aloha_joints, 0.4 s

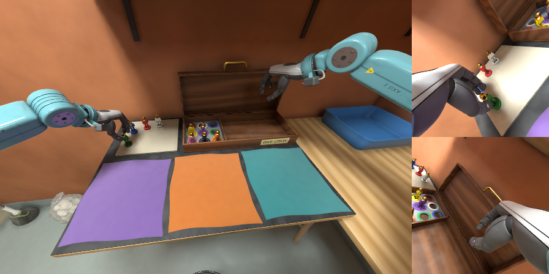R joints 103 56 -74 92 -95 53 -172, 644 -246 199, 26 15 -95, 83 48 30, 11, tips 15 28 124, 16 65 125, 7 44 74. L joints 95 63 -83 104 62 -57 38, 599 297 70, 9 -1 -100, -98 18 -9, 28, tips 15 -25 124, 22 -68 125, 4 -69 125. Torso joints 226. Base. Head -3 43. Camera 185 -4 425, 73 -4 -68, -5 -100 0
[1.656, 1.093, -1.452, 1.821, 1.089, -0.989, 0.672, 0.30, 0.015, -0.025, 0.124, 0.022, -0.068, 0.125, 0.004, -0.069, 0.125, 1.790, 0.974, -1.298, 1.609, -1.665, 0.917, -3.006, 0.11, 0.015, 0.028, 0.124, 0.016, 0.065, 0.125, 0.007, 0.044, 0.074, 0.226, 0.000, 0.000, 0.000, -0.051, 0.750]

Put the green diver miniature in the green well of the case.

[1.657, 1.093, -1.452, 1.821, 1.089, -0.990, 0.672, 0.22, 0.015, -0.029, 0.124, 0.022, -0.064, 0.125, 0.004, -0.065, 0.125, 1.790, 0.974, -1.298, 1.609, -1.665, 0.917, -3.006, 0.11, 0.015, 0.028, 0.124, 0.015, 0.064, 0.125, 0.007, 0.044, 0.073, 0.226, 0.000, 0.000, 0.000, -0.051, 0.747]
